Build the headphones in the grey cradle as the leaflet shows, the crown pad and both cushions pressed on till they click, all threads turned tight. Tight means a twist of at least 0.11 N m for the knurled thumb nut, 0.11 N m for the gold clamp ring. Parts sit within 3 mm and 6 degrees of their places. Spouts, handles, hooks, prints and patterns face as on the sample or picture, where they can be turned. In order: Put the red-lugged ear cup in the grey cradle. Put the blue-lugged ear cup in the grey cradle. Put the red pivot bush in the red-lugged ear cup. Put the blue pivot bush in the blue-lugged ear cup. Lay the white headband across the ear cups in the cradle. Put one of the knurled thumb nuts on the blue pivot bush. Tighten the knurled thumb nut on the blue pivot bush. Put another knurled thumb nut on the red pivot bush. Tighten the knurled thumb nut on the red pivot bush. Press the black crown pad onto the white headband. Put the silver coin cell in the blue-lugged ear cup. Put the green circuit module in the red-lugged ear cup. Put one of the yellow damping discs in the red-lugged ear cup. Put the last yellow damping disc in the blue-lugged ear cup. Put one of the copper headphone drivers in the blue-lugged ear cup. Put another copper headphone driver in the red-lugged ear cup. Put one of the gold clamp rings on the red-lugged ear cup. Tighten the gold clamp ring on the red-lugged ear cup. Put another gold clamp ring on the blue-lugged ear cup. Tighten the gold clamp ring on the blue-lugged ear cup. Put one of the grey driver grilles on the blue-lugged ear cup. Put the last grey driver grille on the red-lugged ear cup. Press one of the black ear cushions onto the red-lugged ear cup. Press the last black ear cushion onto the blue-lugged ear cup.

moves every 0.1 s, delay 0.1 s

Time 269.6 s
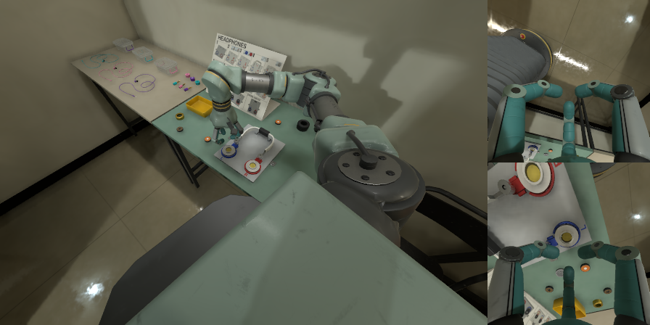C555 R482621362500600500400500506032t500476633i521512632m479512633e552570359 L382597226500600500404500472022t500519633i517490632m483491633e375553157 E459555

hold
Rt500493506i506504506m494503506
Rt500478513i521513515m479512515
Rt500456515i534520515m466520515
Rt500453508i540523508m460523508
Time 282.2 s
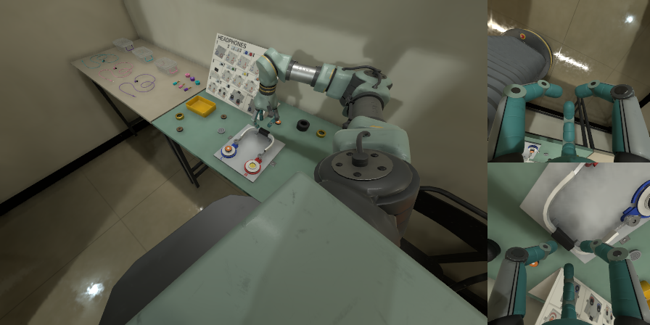C555 R523624389499600500408500540042t500471646i525514646m475514646e581564350 L382597226500600500404500472022t500519633i517490632m483491633e375553157 E459555

R549501547
R542500542
R533499535
R523499526501500500500
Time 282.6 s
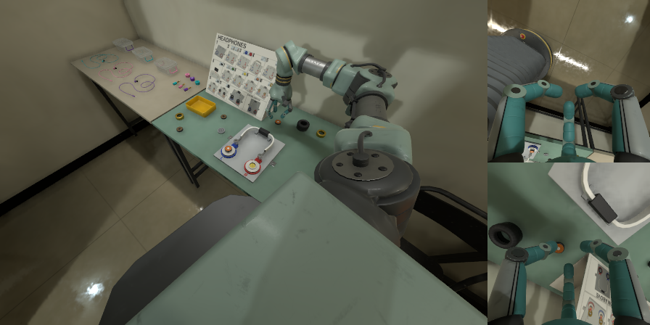C555 R539624405500600499411500546042t500471646i525514646m475514646e582563350 L382597226500600500404500472022t500519633i517490632m483491633e375553157 E459555

R515499517
R509498510
hold
hold
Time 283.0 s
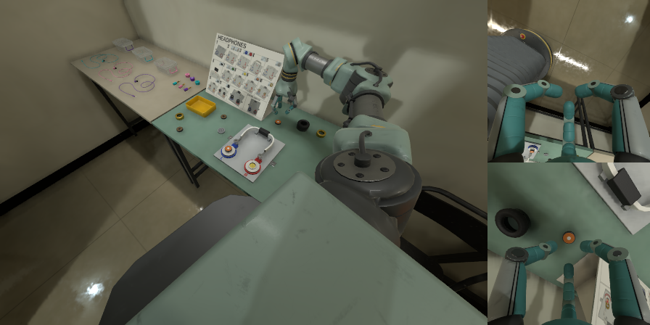C555 R544625411500600500411500546042t500471646i525514646m475514646e580563351 L382597226500600500404500472022t500519633i517490632m483491633e375553157 E459555

hold
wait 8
R500506499
R499514500
R499526500
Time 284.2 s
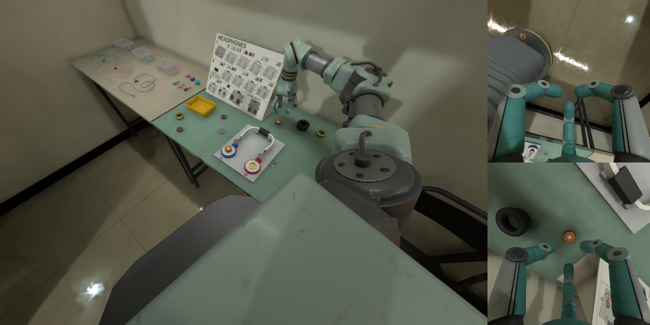C555 R544625412500600500411500546042t500471646i525514646m475514646e580563351 L382597226500600500404500472022t500519633i517490632m483491633e375553157 E459555

R498533501
R499536501
R499533501
R500526500
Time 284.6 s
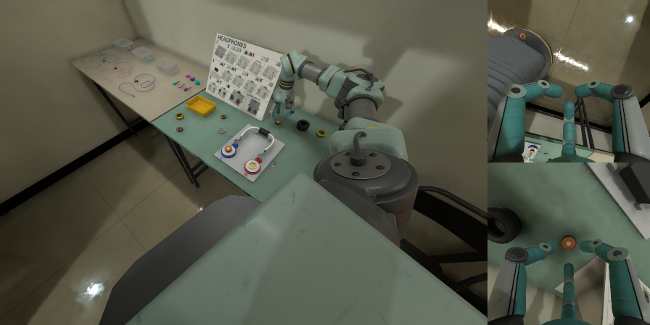C555 R543635412500600500411500546042t500471646i525514646m475514646e578568351 L382597226500600500404500472022t500519633i517490632m483491633e375553157 E459555

R501518499
R501510498
hold
hold
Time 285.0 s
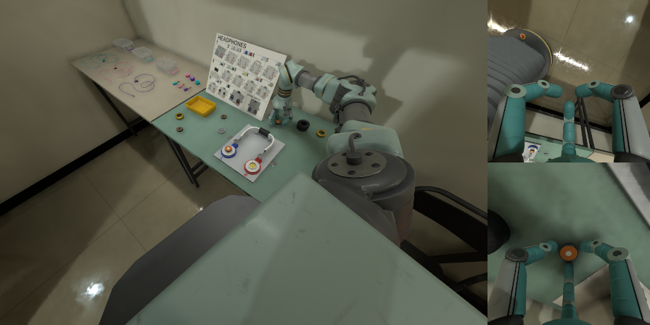C555 R544643413500600500411500546042t500471646i525514646m475514646e576571351 L382597226500600500404500472022t500519633i517490632m483491633e375553157 E459555

hold
R500499499t500505500i496498500m504498500
hold
hold
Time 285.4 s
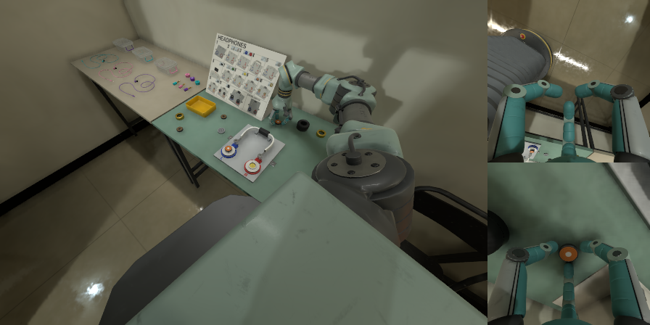C555 R543643413500600500411500546038t500473646i524514646m476514646e576571351 L382597226500600500404500472022t500519633i517490632m483491633e375553157 E459555

Rt500505500i496498500m504498500
Ri496498500m504498500
Rt500505500
Rt500500501i501500500m504498500
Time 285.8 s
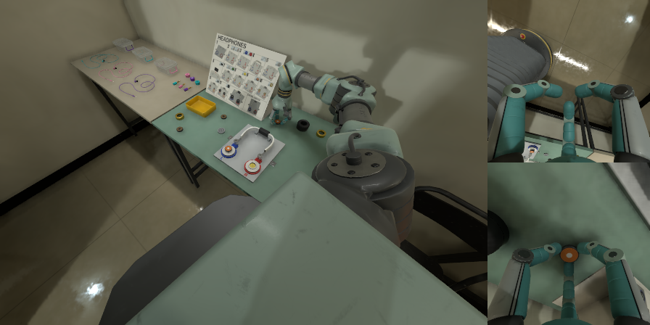C555 R543643413500600500411500546029t500478647i520512646m480512646e576571351 L382597226500600500404500472022t500519633i517490632m483491633e375553157 E459555

Rt500502499i497498499m503498499
Rt500506497i492495496m507496496
Rt500510495i487492494m511493494
hold
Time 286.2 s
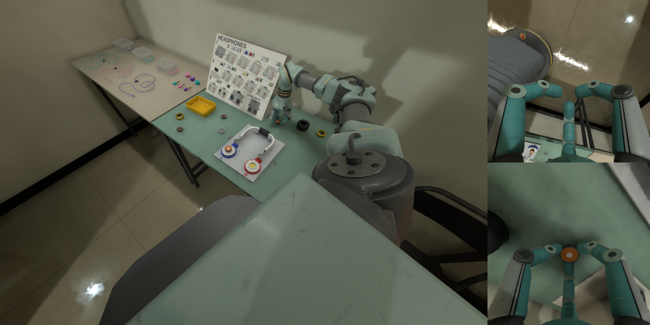C555 R543643413500600500411500546027t500480646i519511646m481511646e576571351 L382597226500600500404500472022t500519633i517490632m483491633e375553157 E459555

hold
R500494499
R500488499
R500476499
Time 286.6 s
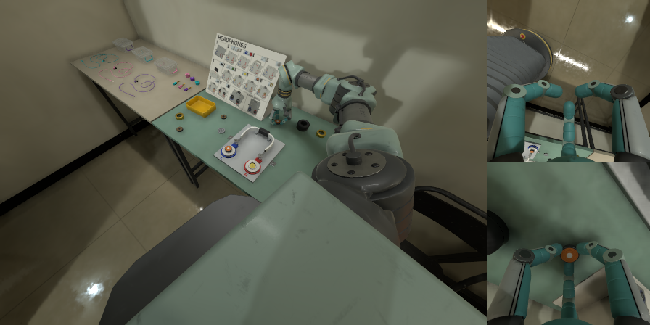C555 R543643412500600500411500546026t500480646i519511646m482511646e576571351 L382597226500600500404500472022t500519633i517490632m483491633e375553157 E459555

R500464498
R498451493500497500500
R494445486500494500500
R485453468500490500500
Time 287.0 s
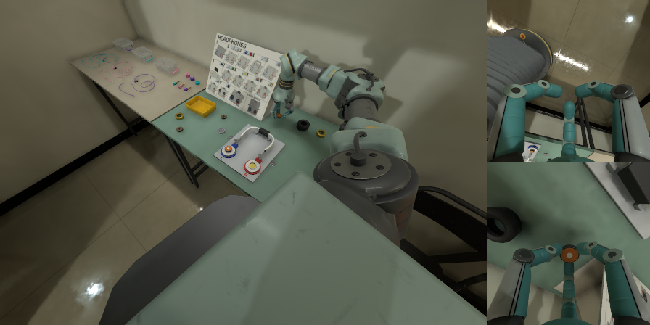C555 R543631412500600500410500544026t500480646i519511646m482511646e578567351 L382597226500600500404500472022t500519633i517490632m483491633e375553157 E459555

R476466452500488500500
R469484437500487500500
R466497431500486500500
R465505428499485500500e510497494
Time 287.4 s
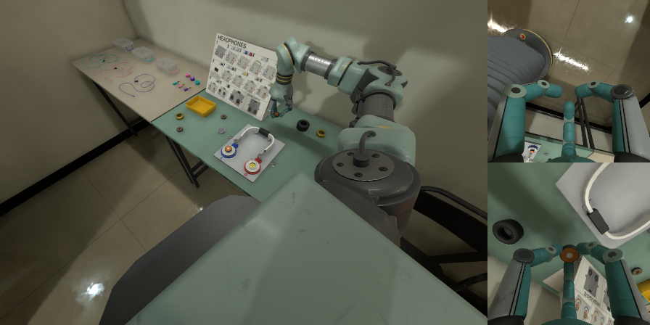C555 R535620396500600501405500531026t500480646i519511646m482511646e586561348 L382597226500600500404500472022t500519633i517490632m483491633e375553157 E459555

R464507427499484500500
R464507427499484500500
R464507427499484501500
R465508428499485501500
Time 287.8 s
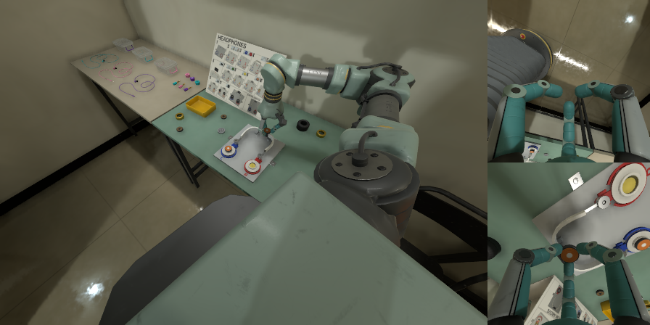C555 R523623372501600501401501513026t500480646i519511646m482511646e589560346 L382597226500600500404500472022t500519633i517490632m483491633e375553158 E459555

R467507431499485501500
R471506441499486500500
R477504453499488500500
R484502468500491500500
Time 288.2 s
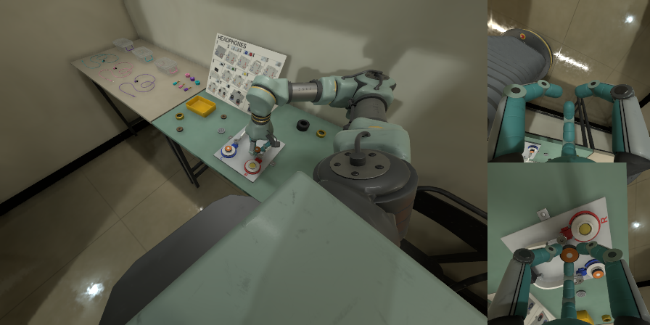C555 R512625350500600501400500496026t500480646i519511646m482511646e583565349 L382597226500600500404500472022t500519633i517490632m483491633e375553158 E459555

R490501479500494500500
R495500488
hold
hold
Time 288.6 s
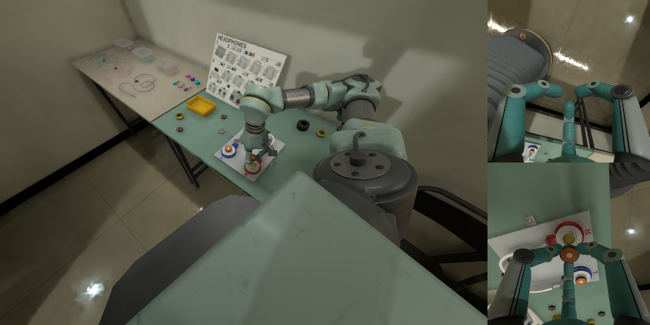C555 R508626342500600501401501489026t500480646i519511646m482511646e578568351 L382597226500600500404500472022t500519633i517490632m483491633e375553158 E459555

hold
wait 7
Ri488493494m511495495
R501500500
R502507499
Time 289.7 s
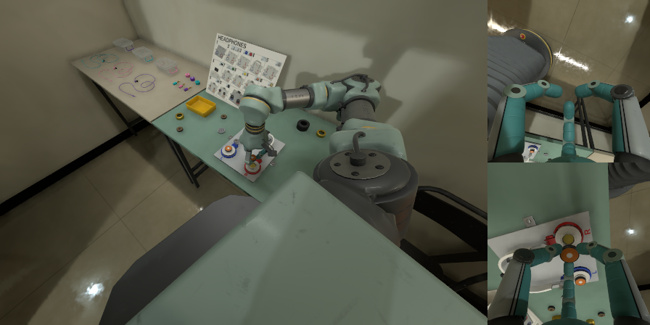C555 R508626342500600500401500489026t500480646i519511646m482511646e577568351 L382597226500600500404500472022t500519633i517490632m483491633e375553158 E459555

R503515499499500501500
R504521499
R503523499
R502518499
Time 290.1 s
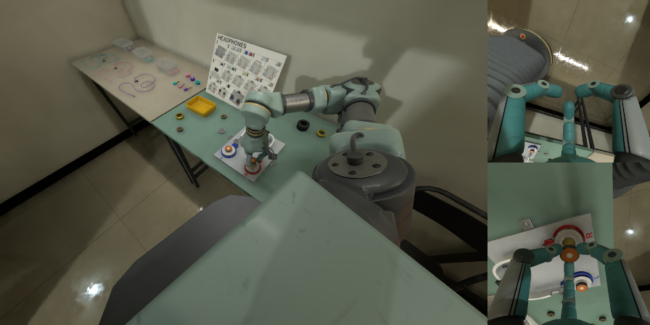C555 R509631342500600500401500489026t500480646i519511646m482511646e579570351 L382597226500600500404500472022t500519633i517490632m483491633e375553158 E459555

R501512499
R501507500
R501505499
R501504499
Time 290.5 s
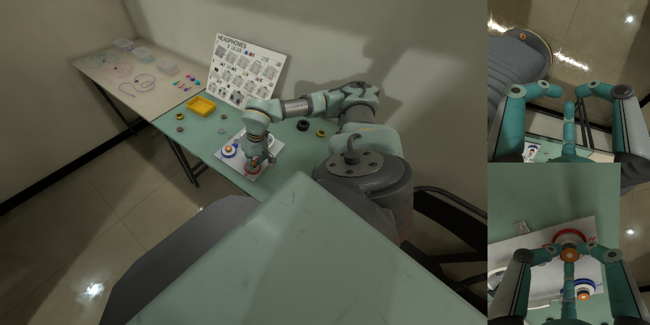C555 R509636342500600500401500489026t500480646i519511646m482511646e579572350 L382597226500600500404500472022t500519633i517490632m483491633e375553158 E459555

R500504499
hold
hold
R501500500
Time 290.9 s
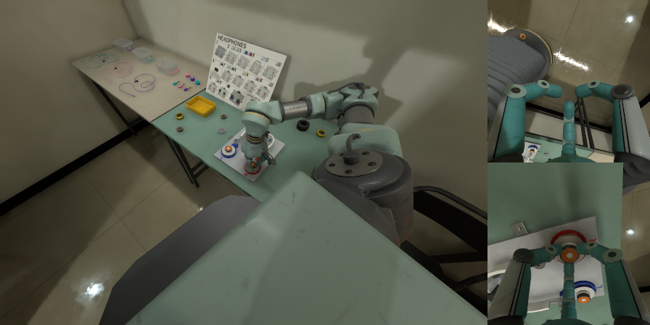C555 R509637342500600500401499489026t500480646i519511646m482511646e579573350 L382597226500600500404500472022t500519633i517490632m483491633e375553158 E459555

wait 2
Rt500504499i493497498m505497498
Rt500499500i499500500m501500500
Rt500498500i501501500m499501500
Rt500497500i502501500m498501500
Rt500497500i503502500m497502500
hold
R501499499i502501500
Rt500498500
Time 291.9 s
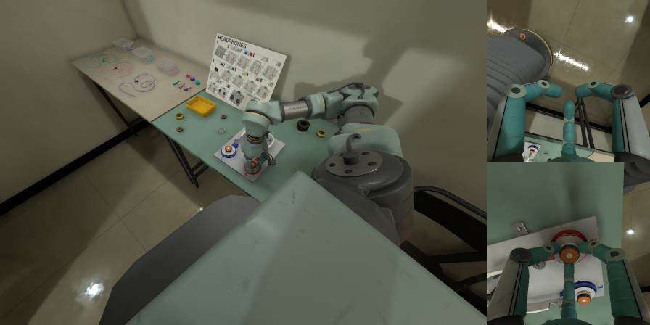C555 R509638342500600499401500489034t500476646i522513646m478513646e579573350 L382597226500600500404500472022t500519633i517490632m483491633e375553158 E459555

Rt500497500m499500500
Rm498500500
Ri501500500
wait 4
R501499500
hold
hold
R501490500t500492500i507504500m493504500
R501479500500499500500
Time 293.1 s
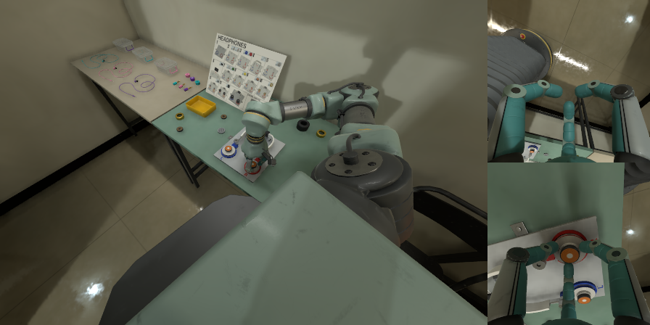C555 R509638342500600500401499489039t500473646i524514646m476513646e579573350 L382597226500600500404500472022t500519633i517490632m483491633e375553158 E459555

R503462501500495500500
R508452503500489500500
R522453511500481500500
R538463521500474500500
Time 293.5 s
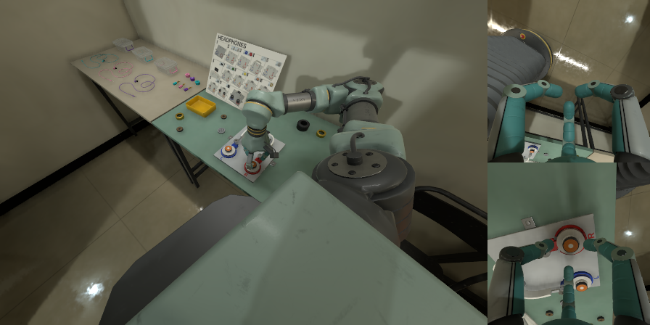C555 R510628343500600500401500484054t500465646i530517646m470517646e580568350 L382597226500600500404500472022t500519633i517490632m483491633e375553158 E459555

R554479530500469500500
R563492535500465500500
R567501537500462500500
R568504537500459500500
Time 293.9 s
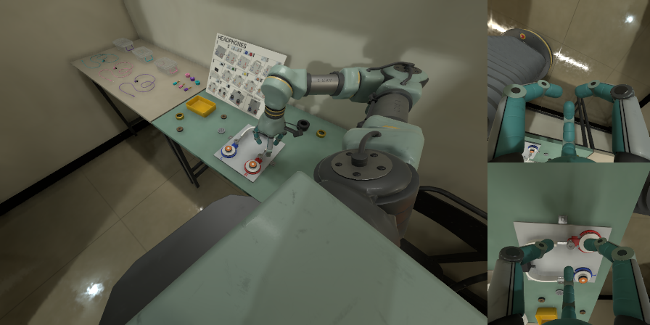C555 R525618352500600500412500453054t500465646i531518646m469517646e595556342 L382597226500600500404500472022t500519633i517490632m483491633e375553158 E459555

R568504538500458500500
R568504538501456500500
R568504538501456500500e519482476
R568504537501456500500e514487481
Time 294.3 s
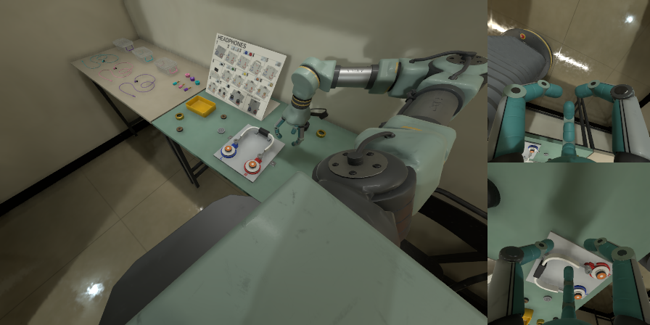C555 R548620365500600499444499417054t500465646i531518646m469517646e607546330 L382597226500600500404500472022t500519633i517490632m483491633e374553158 E459555

R568503538501457500500e510492486
R567503537501457500500
R566503536501459500500
R562503534501461500500
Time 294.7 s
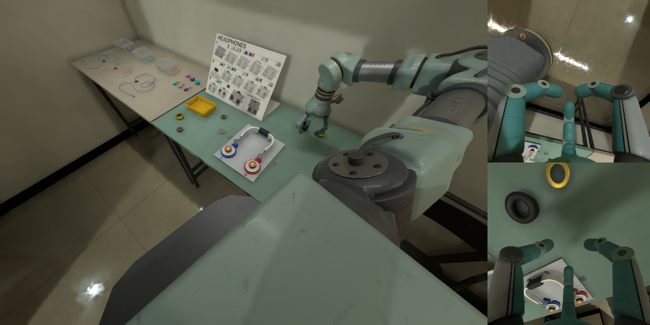C555 R570622378499600499491499400054t500465646i531518646m469517646e611543324 L382597226500600500404500472022t500519633i517490632m483491633e374553158 E459555

R553502529500465500500
R541502523500469500500
R529501515501476499500
R519500510501483499500
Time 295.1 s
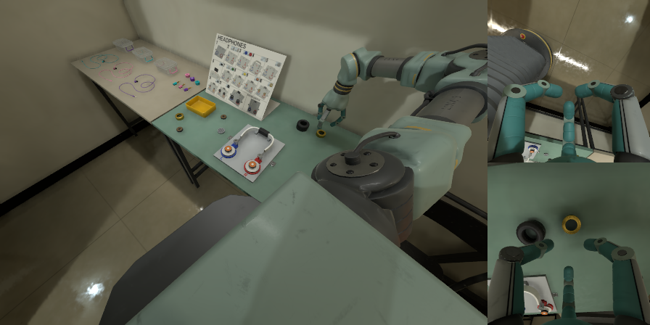C555 R589624389499600499533499405054t500465646i531518646m469517646e610543326 L382597226500600500404500472022t500519633i517490632m483491633e374553158 E459555

R510499504501490499500
hold
hold
R500498499
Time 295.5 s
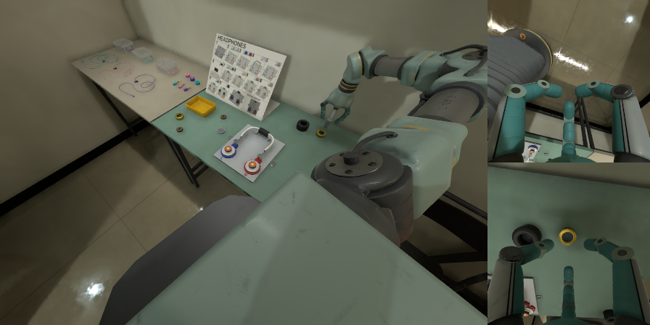C555 R594624392500600500547500412054t500465646i531518646m469517646e609543327 L382597226500600500404500472022t500519633i517490632m483491633e374553158 E459555

hold
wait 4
R499498498
hold
hold
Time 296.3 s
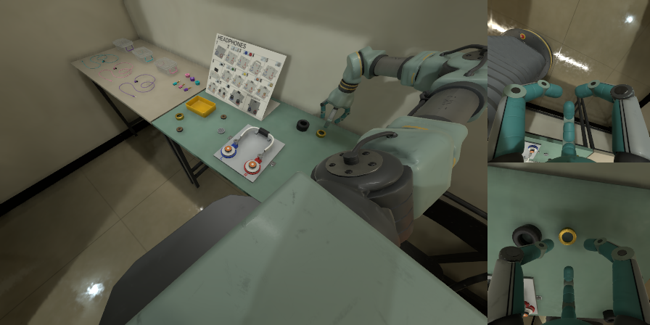C555 R594624392500600500547500412054t500465646i531518646m469517646e610543327 L382597226500600500404500472022t500519633i517490632m483491633e374553158 E459555

hold
R499506499
R499515498
R498527498
R498534498
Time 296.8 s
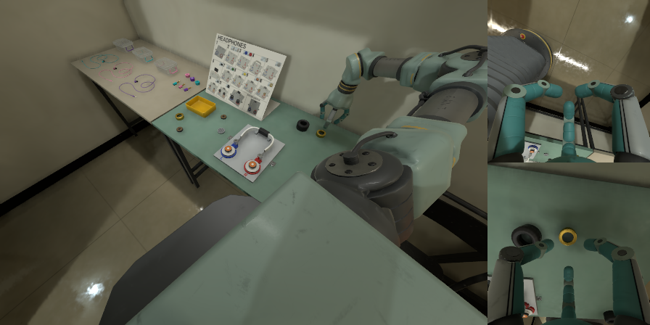C555 R594626392500600500547500412054t500465646i531518646m469517646e609544327 L382597226500600500404500472022t500519633i517490632m483491633e374553158 E459555

R498535498
R498532498
R499524499
R499517499
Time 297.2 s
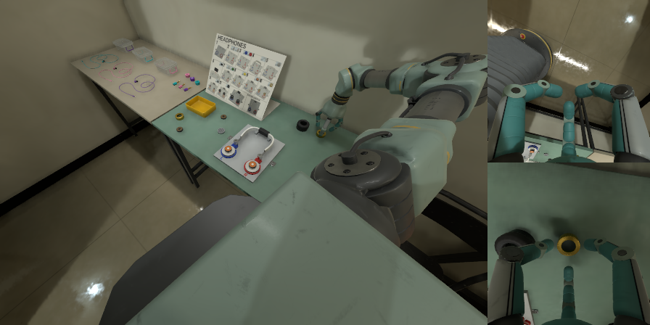C555 R593638391500600500547499412054t500465646i531518646m469517646e607547330 L382597226500600500404500472022t500519633i517490632m483491633e374553158 E459555

R501509499
hold
hold
hold
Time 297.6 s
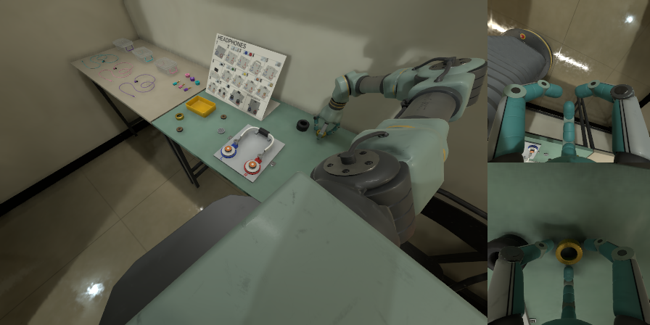C555 R593643391500600500547500412054t500465646i531518646m469517646e606549331 L382597226500600500404500472022t500519633i517490632m483491633e374553158 E459555

Rt500503500i497498500m503498500
Rt500504500i496498500m504498500
hold
Rt500504500i496498500m504498500
Rt500504500i496498500m503498500
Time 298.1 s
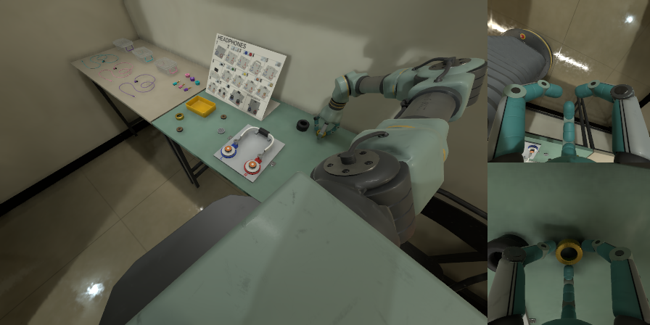C555 R593643391500600500547500412047t500469646i527516646m473516646e606549331 L382597226500600500404500472022t500519633i517490632m483491633e374553158 E459555

Ri496498500m503498500
Rt500504500i496498500m503498500
Rt500499500i501500500m503498500
Rt500501500i499499500m501500500
